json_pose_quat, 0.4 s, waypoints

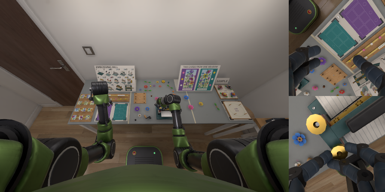R 480 -141 138, 0 0 -100, -50 -87 0, 4, tips 0 -16 145, 12 21 146, -12 -10 138. L 462 281 313, 0 0 -100, 75 66 0, 53, tips 0 36 145, 12 -34 146, -12 -35 146. Base. Head 0 57. Camera 103 2 940, 54 0 -84, 0 -100 0
{"right": {"position": [0.480, -0.141, 0.138], "rotation": [0.000, 0.966, -0.259, 0.002], "gripper": 0.004, "thumb": [0.000, -0.016, 0.145], "index": [0.012, 0.021, 0.146], "middle": [-0.012, -0.010, 0.138]}, "left": {"position": [0.462, 0.281, 0.313], "rotation": [0.002, -0.413, -0.911, 0.000], "gripper": 0.053, "thumb": [0.000, 0.036, 0.145], "index": [0.012, -0.034, 0.146], "middle": [-0.012, -0.035, 0.146]}, "base": [0.000, 0.000, 0.000], "head": [0.000, 1.000]}

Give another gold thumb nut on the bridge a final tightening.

{"right": {"position": [0.479, -0.142, 0.138], "rotation": [0.001, 0.897, -0.442, 0.001], "gripper": 0.000, "thumb": [0.000, -0.007, 0.142], "index": [0.012, 0.017, 0.145], "middle": [-0.012, 0.000, 0.144]}, "left": {"position": [0.463, 0.280, 0.313], "gripper": 0.054, "middle": [-0.012, -0.034, 0.147]}}
